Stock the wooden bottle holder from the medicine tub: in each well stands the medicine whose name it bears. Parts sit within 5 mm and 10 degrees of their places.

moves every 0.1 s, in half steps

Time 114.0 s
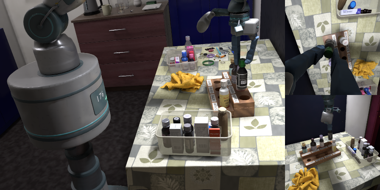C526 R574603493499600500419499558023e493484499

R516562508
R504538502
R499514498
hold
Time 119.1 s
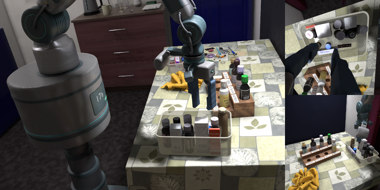C526 R528619458500600500424500565041e480473476

hold
hold
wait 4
R500498503
hold
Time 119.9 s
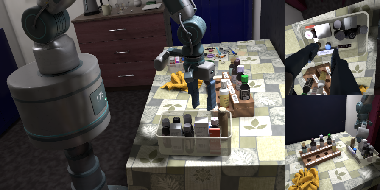C526 R528619458500600500424500565041e481473476

hold
hold
R496504501
R494512502
R495524504
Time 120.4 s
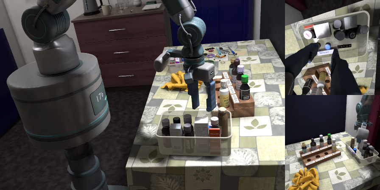C526 R527620458500600500424500565041e482474476

R498532501
R498544501
R497552500
R498554501
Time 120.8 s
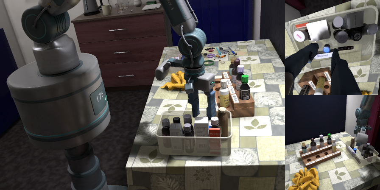C526 R527630458500600500424500565041e486481474

R500552500
R498548501
R497542503
R498534501
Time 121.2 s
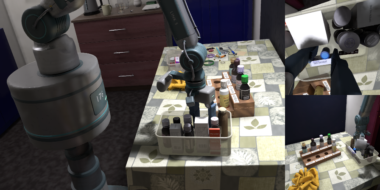C526 R527640458500600500424500565041e491489473

R498528501
R504516502
R508506503
R508500503
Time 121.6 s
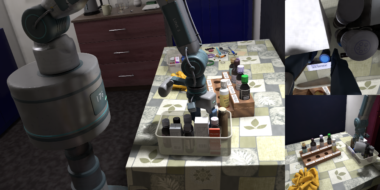C526 R528645459500600500424500565041e493493472

hold
hold
R498496501500502500485
hold
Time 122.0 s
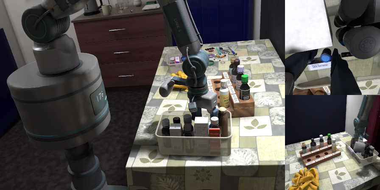C526 R529645459500600500425500566041e493493472

R498498501500500500500
R499498501
hold
hold
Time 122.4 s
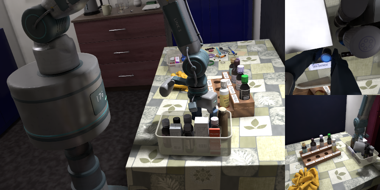C526 R529645459500600500425500566029e493493472

R498478501500500500497
R498454501
R498424501
R500406503
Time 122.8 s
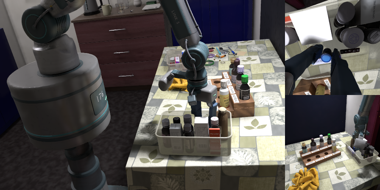C526 R529637459500600500425500566028e490486474

R500392503
R501392507500502500500
R506404519500508500500
R516420536500514500500
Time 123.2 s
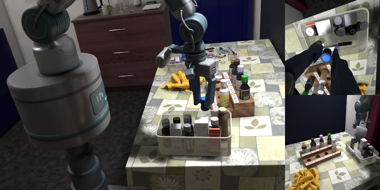C526 R530615460501600500426500568028e480471478

R527446562500522500500
R537468581501530501500
R543480595501536501500
R546484598500538500500
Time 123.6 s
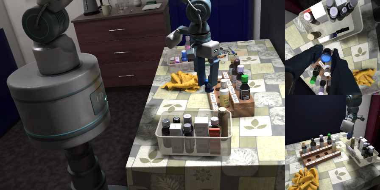C526 R537607476500600500442500581028e479468489

R545484598500538500500
R546486598500538500500
R547488596501538498500
R545496593501536498500
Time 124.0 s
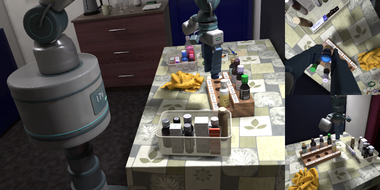C526 R548604496499600499467501594028e483470500

R541520582503532499500
R535546570502528499500
R525574553502522498500
R516590537500516498500
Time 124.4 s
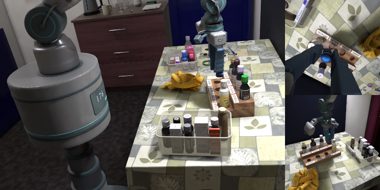C526 R556613512499600499487500599028e490480509

R509598523500510498500
R507594515502506498500
R503572506
R500544500
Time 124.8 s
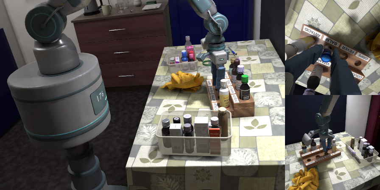C526 R558633516499600500493500600028e499494512

R498518498
R496504498
hold
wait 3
R498496496
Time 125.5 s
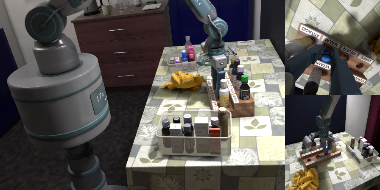C526 R558635516500600500493500600028e499495512

hold
hold
hold
R498504498
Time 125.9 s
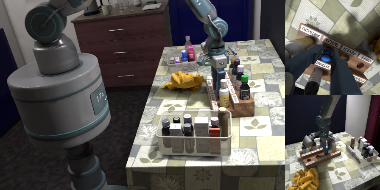C526 R558635516500600500493500600028e499495511

R498512498
R498524498
R498528498
R496526500
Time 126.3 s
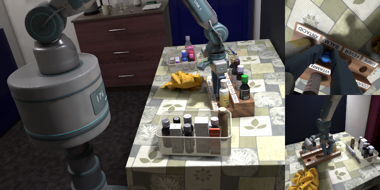C526 R558641515500600500493500600028e501499511

R498516500
R498508500
hold
hold
R498500498500500500515
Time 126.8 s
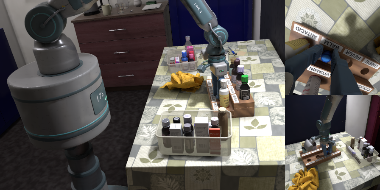C526 R558643515500600500493500600028e502501512

hold
hold
hold
hold
hold
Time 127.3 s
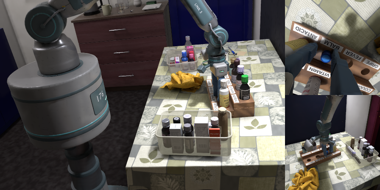C526 R558643515500600500493500600044e502501511

R498480502
R498460504
R498430502
R496410500
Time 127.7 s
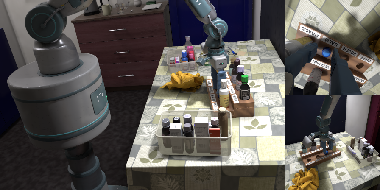C526 R558633516500600500493500600044e499495512

R496394498
R496392498
R496394496500502500500
R493402489500502500488
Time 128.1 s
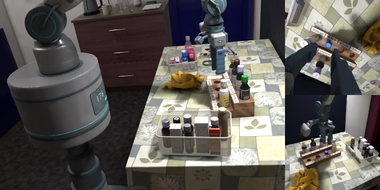C526 R558611516501600500494500600044e491481511

R480428471500504502500
R469456450500506502500
R456488429500508502500
R447506416500510500500
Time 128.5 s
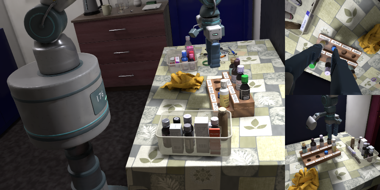C526 R550604504500600500498500600032e484472505

R442518409500510500500
R443518408500510500500
R441520409498510500500
R441518410498512500500
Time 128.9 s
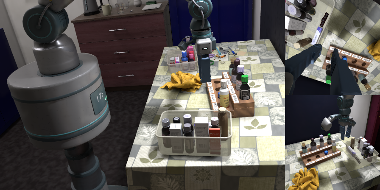C526 R538609485500600500506500600032e481469495

R441518409498512500500
R443520408498510502500
R443520409498510502500
R444520412500512500500
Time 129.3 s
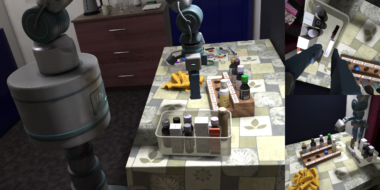C526 R527613466500600500514500599032e478468483

R447522422500510500500
R455524434498508500500
R470522458
R486516478498502500500
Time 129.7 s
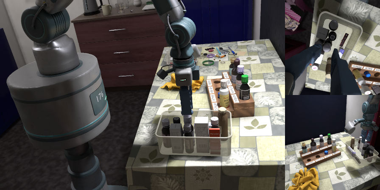C526 R519618454500600501519499598032e477470473

R493508493
hold
hold
hold
hold
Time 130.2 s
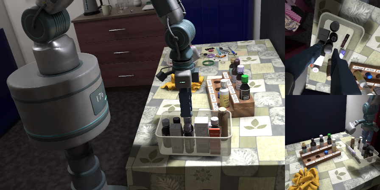C526 R518619453500600500519500598032e477471472

R500498502
R501498504
hold
R499498504
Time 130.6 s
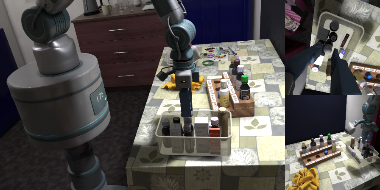C526 R519619453500600500519500598032e477471473

hold
hold
R496504501
R496510501
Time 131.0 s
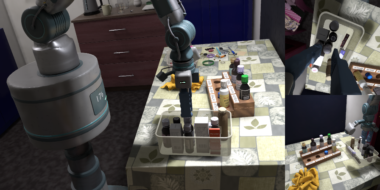C526 R518620454500600500519500598032e478471473

R496510501
R498508500
R498516498
R497522496
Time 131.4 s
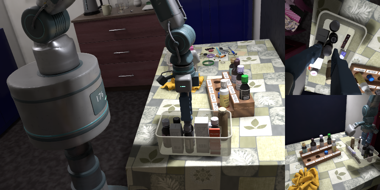C526 R518624453500600500519500598032e479473472

R497518496
R500506498
R498500500
hold
R498498500500502500492
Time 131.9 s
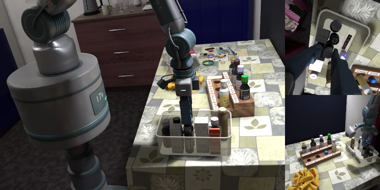C526 R518625453500600500519500598032e480475470

hold
hold
hold
hold
R498498502500500500497
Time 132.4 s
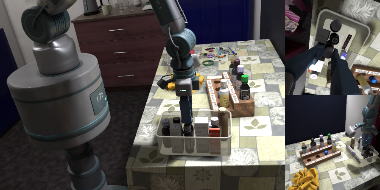C526 R518626452500600500520500598025e480475470

hold
hold
R498480502
R498458502
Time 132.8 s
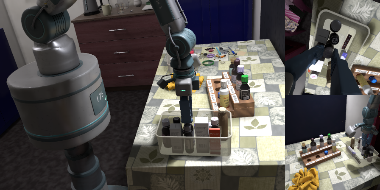C526 R518625453500600500520500598025e480475471

R498428502
R498406502
R500392502
R500388502
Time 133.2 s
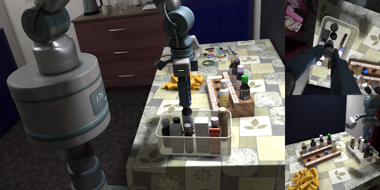C526 R518607453500600500520500598025e470463475

R501390506
R504398511
R512426528500498500500
R524458548
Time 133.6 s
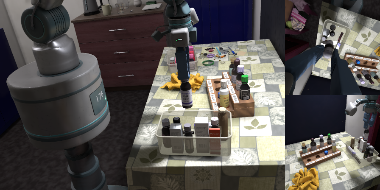C526 R519586455500600500519500598025e459453482

R536492570
R547514585
R549528592
R549530594
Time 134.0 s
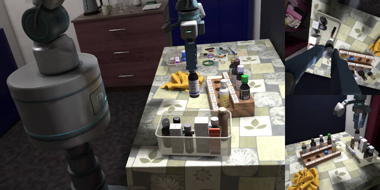C526 R529588472500600500519500598025e465456489

R549530594
R549530594
R549530594
R549528594
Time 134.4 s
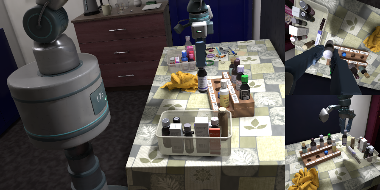C526 R540595491499600499519501598025e474462498

R548528592
R548530592
R550530592
R551530594
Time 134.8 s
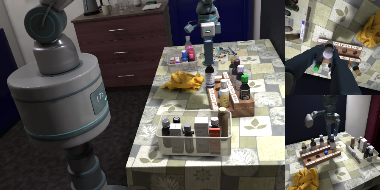C526 R551602511499600499519501598025e483470508

R548530592
R545532587
R539538574
R531542557
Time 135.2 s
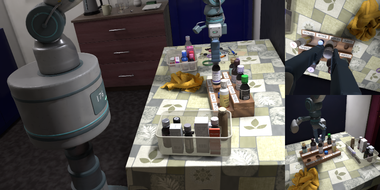C526 R560608528499600499519501598025e490482518

R516536531
R506526511
R500512500
hold
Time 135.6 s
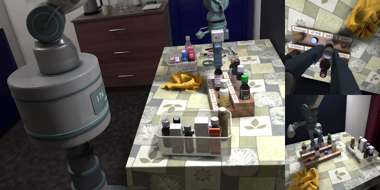C526 R564616534500600500519500598025e494487521

R498496498
hold
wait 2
R497496496
hold
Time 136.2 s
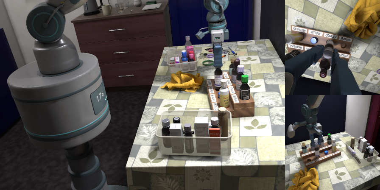C526 R564616534500600500519500598025e494487521

R497496496
hold
hold
R499502496
R499510496
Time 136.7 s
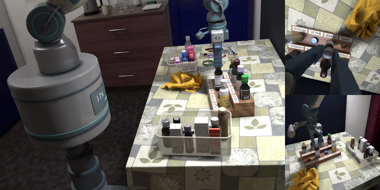C526 R564616534500600500519500598025e494487521

R499522496
R498528498
R498526498
R498518498
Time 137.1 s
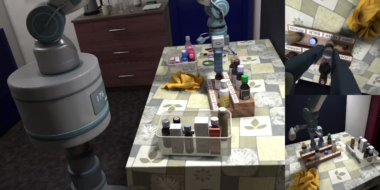C526 R564622533500600500519500598025e496491521

R498508498
hold
hold
R496498499500500500515
hold
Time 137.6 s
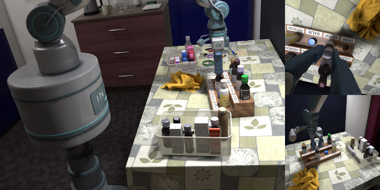C526 R564623533500600500519500598025e496492521

hold
hold
hold
hold
R498480500
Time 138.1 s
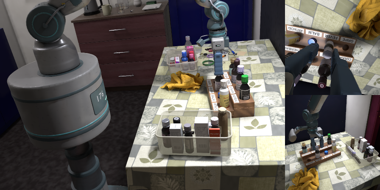C526 R564623533500600500519500598040e496492521

R498462500
R495440495
R488432482
R477446456
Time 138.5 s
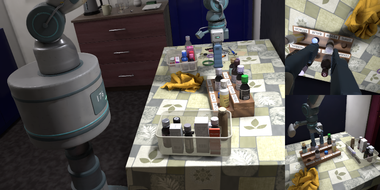C526 R563613532500600500519500598040e492485520

R464470432
R457492415
R451500408500500500494
R449506404
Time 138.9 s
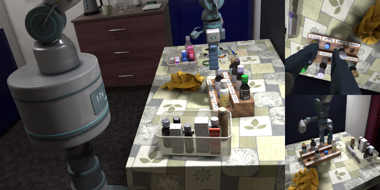C526 R555610516501600500519499598039e488477511

R448506402
R450506402
R451506404
R449506404
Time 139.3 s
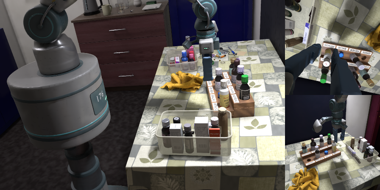C526 R544612496501600501519499598034e485472499

R449506404
R451506404
R451506406
R449508406
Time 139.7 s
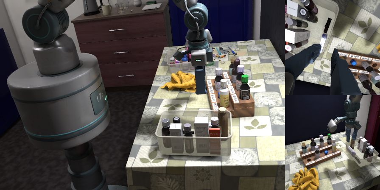C526 R534614476501600501519499598034e481470487

R449506404
R449506404
R451508408
R455512417
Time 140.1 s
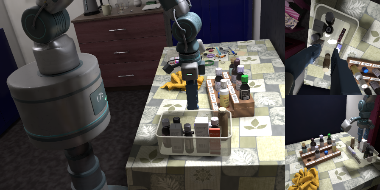C526 R523616455501600501519499598034e477470475

R462516430
R475516456
R488512478
R497506494
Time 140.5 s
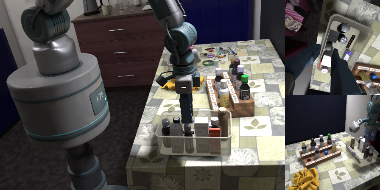C526 R518619445500600501519499598034e476472467

R498500500
hold
hold
hold
hold
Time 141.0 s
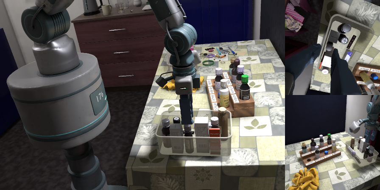C526 R518620444500600500519500598034e476472467

R499498506
hold
hold
hold
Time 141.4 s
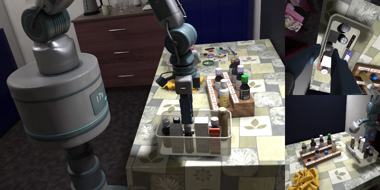C526 R518620445500600500519500598034e476472467

R496522503
R496544501
R496548499
R497532496
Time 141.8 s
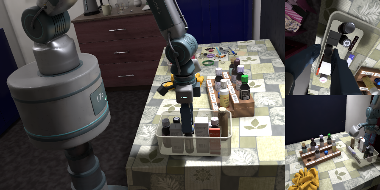C526 R517628445500600500519500598034e480477465

R497516496
R498506498
hold
hold
